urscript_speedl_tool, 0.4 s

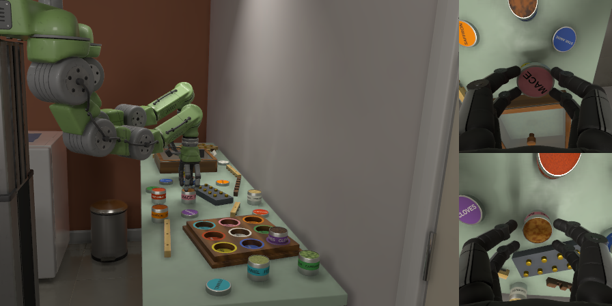R -130 447 1499, 0 100 0, -33 0 94, 52, tips 19 -34 147, 18 34 147, -18 34 147, -18 -34 147. L -186 385 1799, 0 100 0, -99 0 -10, 43, tips 18 29 146, 18 -29 147, -18 -30 146, -18 30 146. Base. Camera 515, 1 21 98, 100 -4 0

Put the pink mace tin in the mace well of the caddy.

speedl(in_tool([-0.001, 0.007, 0.043, 0.00, 0.00, 0.00]), a=5) # right
rq_move(183) # right
set_thumb([0.000, 0.015, 0.000]) # right
set_index([0.000, -0.016, 0.000]) # right
set_middle([0.000, -0.013, 0.000]) # right
set_ring([0.000, 0.013, 0.000]) # right
speedl(in_tool([0.000, 0.000, 0.000, 0.00, 0.00, 0.00]), a=5) # left
rq_move(199) # left
set_thumb([0.000, 0.000, 0.000]) # left
set_index([0.000, 0.000, 0.000]) # left
set_middle([0.000, 0.000, 0.000]) # left
set_ring([0.000, 0.000, 0.000]) # left
set_base([0.000, 0.000, 0.000])
